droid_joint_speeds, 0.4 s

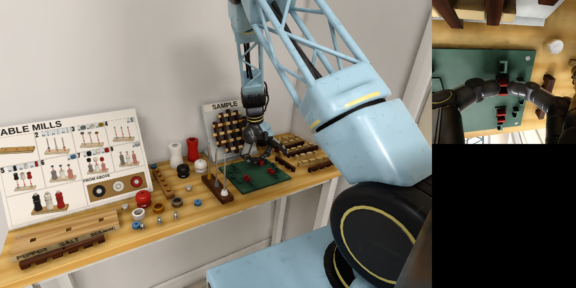R joints -8 45 -27 105 18 33 59, 694 -188 26, -1 -16 -99, 7 -99 16, 9, tips 0 -18 158, 30 111 167, 0 15 160, -30 112 167. Torso joints 524. Base. Camera -73 313 547, 83 -34 -44, -38 -93 -1

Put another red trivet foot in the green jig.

[0.00, 0.01, 0.00, -0.01, 0.00, 0.00, 0.00, 1.00, 0.000, 0.000, 0.000, 0.000, 0.000, 0.000, 0.000, 0.000, 0.000, 0.000, 0.000, 0.000, 0.000, 0.000, 0.000, 0.000]
